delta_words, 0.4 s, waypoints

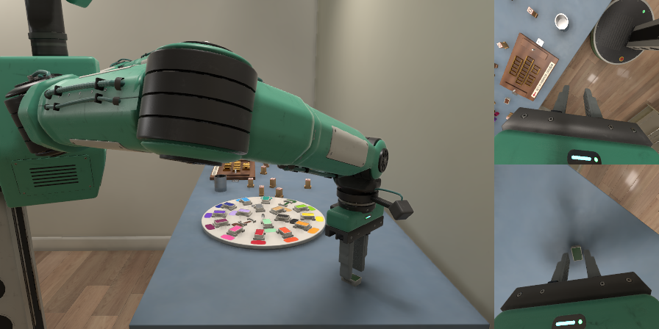R 189 357 609, 0 100 0, -76 0 -65, 30. L -213 166 1248, -1 100 -1, -91 -1 -42, 30. Base. Camera 387, 0 25 97, 100 1 0

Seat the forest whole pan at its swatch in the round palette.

R down 12 L right 0 B500500500
